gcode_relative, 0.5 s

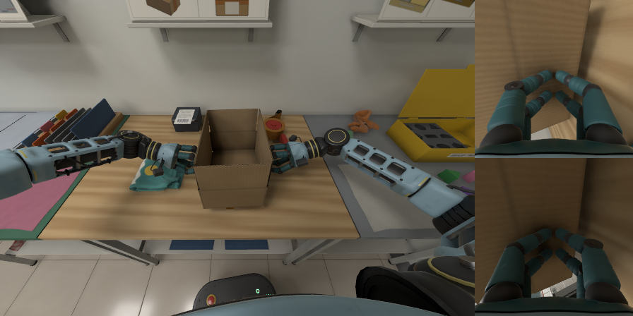R 460 -162 93, 9 92 -39, -15 -37 -92, 5, tips 19 -11 131, 19 10 131, -19 11 131, -19 -10 131. L 490 59 93, -17 -91 -39, -5 40 -92, 4, tips 19 10 131, 19 -10 131, -19 -10 131, -19 10 131. Base. Head -9 49. Camera 131 -12 516, 65 -10 -75, -15 -99 0

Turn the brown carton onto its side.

T1 G91 G1 X10.4 Y3.1 Z22.7 A4.3 B10.2 C1.0 S11.8
T2 G91 G1 X6.3 Y2.6 Z23.2 A-1.7 B11.0 C1.8 S15.1
